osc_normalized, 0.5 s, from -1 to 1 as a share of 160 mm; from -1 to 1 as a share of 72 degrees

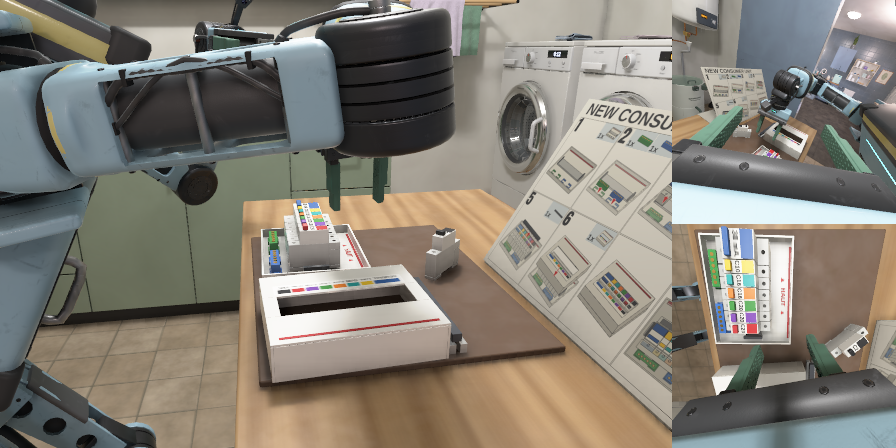R 472 -94 132, 5 13 -99, 100 2 6, 60. L 402 131 342, 25 -97 -7, -96 -25 7, 110. Base. Camera 182 -755 344, 34 88 -33, 93 -36 -1

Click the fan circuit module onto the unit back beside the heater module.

[0.612, -0.245, -0.130, -0.267, -0.040, 0.294, -0.10, 0.000, 0.000, 0.000, 0.000, 0.000, 0.000, -1.00, 0.000, 0.000, 0.000]
